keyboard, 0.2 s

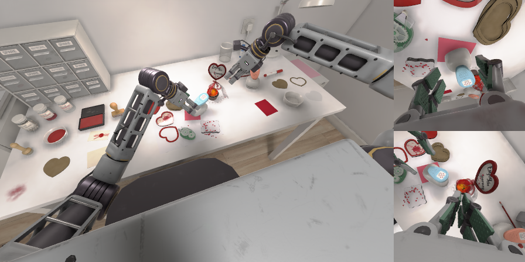R 149 397 545, -40 88 25, 53 0 85, 6. L -33 488 475, 45 82 36, -57 -4 82, 77. Camera 573, 0 83 55, 100 0 0

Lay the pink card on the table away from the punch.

R> d44 r3 w5 z40 L> a8 r3 s9 i2 e5 j5 x40
